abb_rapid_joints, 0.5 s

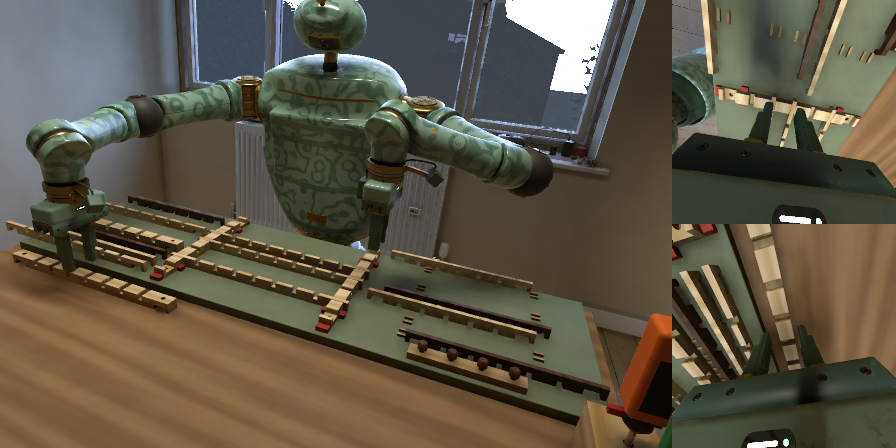R joints 100 23 -83 47 -132 109 -102, 690 -250 821, -1 0 -100, 100 0 -1, 36. L joints 92 56 -66 120 138 -132 21, 469 249 892, 0 -1 -100, 100 0 0, 30. Torso joints 186. Base. Camera 1196 416 1231, -87 -30 -39, -36 93 8
T_ROB_R: MoveAbsJ [100.0,23.4,-83.1,47.2,-132.0,109.2,-101.6], vmax, fine, tool0;
T_ROB_R: g_MoveTo 35.8;
T_ROB_L: MoveAbsJ [92.4,55.6,-66.2,119.7,137.8,-131.6,20.6], vmax, fine, tool0;
T_ROB_L: g_MoveTo 30.3;
Set_torso [185.8];
Set_base [0.0,0.0,0.0];

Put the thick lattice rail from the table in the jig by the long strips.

T_ROB_R: MoveAbsJ [99.5,23.3,-82.9,47.1,-132.0,108.4,-101.3], vmax, fine, tool0;
T_ROB_L: MoveAbsJ [89.3,68.7,-60.5,113.0,138.9,-133.1,1.8], vmax, fine, tool0;
Set_base [0.0,0.1,0.0];
